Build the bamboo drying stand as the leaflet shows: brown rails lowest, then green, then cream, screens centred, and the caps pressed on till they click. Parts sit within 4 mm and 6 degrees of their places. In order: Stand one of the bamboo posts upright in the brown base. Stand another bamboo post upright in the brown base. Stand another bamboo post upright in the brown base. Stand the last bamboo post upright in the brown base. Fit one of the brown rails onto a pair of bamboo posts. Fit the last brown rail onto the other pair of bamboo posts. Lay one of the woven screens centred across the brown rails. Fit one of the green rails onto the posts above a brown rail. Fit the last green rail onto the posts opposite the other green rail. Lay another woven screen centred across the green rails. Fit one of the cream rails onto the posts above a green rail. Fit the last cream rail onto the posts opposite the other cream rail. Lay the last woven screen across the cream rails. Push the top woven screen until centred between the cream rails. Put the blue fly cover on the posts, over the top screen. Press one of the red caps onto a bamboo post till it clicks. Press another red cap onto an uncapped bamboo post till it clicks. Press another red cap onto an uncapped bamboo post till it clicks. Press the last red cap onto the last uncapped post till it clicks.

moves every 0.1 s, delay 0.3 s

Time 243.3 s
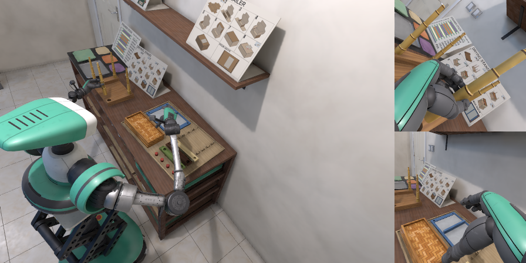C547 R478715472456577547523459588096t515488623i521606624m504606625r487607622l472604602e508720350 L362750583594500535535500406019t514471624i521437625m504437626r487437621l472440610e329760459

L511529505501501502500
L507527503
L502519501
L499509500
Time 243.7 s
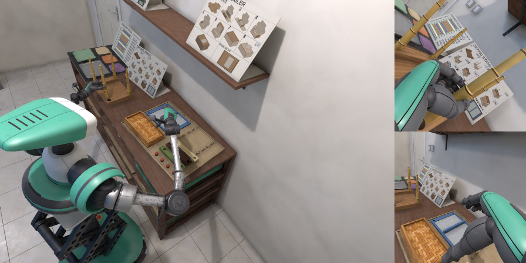C547 R478715472456577547523459588096t515488623i521606624m504606625r487607622l472604602e508720350 L366757584594501534534501406019t515470624i521436626m503437625r487437621l473440610e332760461

hold
hold
hold
hold
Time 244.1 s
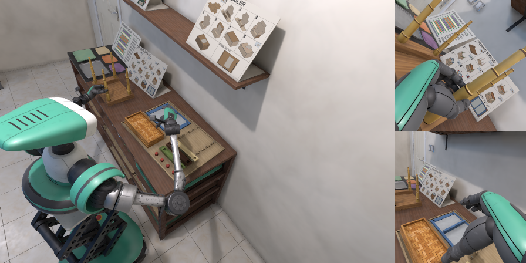C547 R479715472456577547523459588096t515488623i521606624m504606625r487607622l472604602e508720350 L367764585594501533533501406019t515470624i521436626m503437625r487437621l473440610e336760462

hold
L499499500
hold
L499499500
hold
Lt500484495i500510497
hold
L501500500501500500500
L501500500502500500500
L502501500502501500500
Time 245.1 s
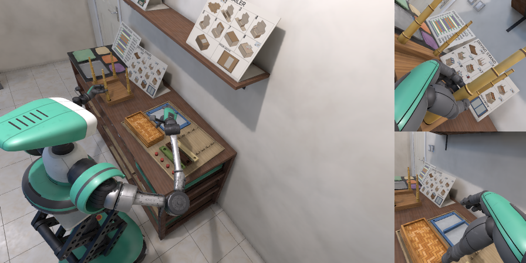C547 R479715472456577547523459588096t515488623i521606624m504606625r487607622l472604602e508720350 L367763585594502534533501406019t515470624i521436626m503437625r487437621l473440610e336760462

L502502499502501500500
L501504499
L500506500
L499504500
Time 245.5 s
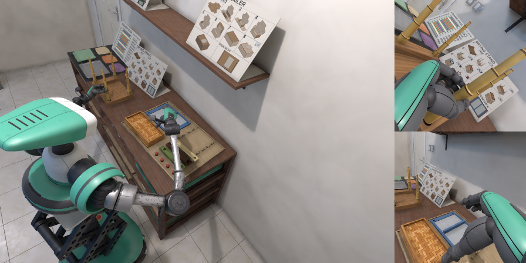C547 R479715472456577547523459588096t515488623i521606624m504606625r487607622l472604602e508720350 L367764585594501533533503406019t515470624i521437625m503437625r487437621l473440610e337760462

hold
hold
hold
L500506500
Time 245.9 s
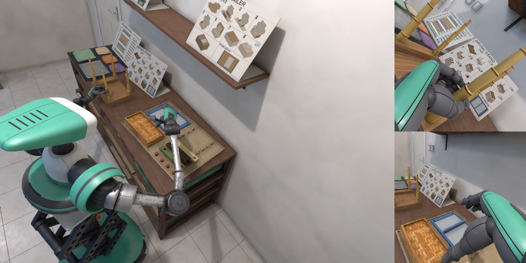C547 R479715472456577547523459588096t515488623i521606624m504606625r487607622l472604602e508720350 L368766585595501533533504406019t515470624i521437625m503437625r487437621l473440610e338760463

L500512500500499501500
L500516500
L500514500500499501500
L500510499
hold
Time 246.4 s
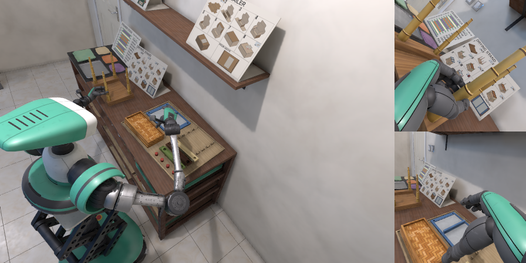C547 R479715472456577547523459588096t515488623i521606624m504606625r487607622l472604602e508720350 L368768585594501533533504406019t515470624i521437625m503437625r487437621l473440610e339760463

hold
hold
Lt499488497i500507498m501503499r500501500
Lt500496499i500502499m500501499
